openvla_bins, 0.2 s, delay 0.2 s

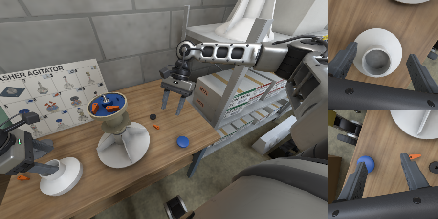R 26 -2 474, -23 90 37, -84 -38 38, 53. L -365 157 386, 20 56 80, 65 54 -54, 78. Base. Camera 517, 0 -71 -71

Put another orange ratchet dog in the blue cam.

109 144 162 133 133 127 123 128 128 128 128 128 128 182 128 128 128
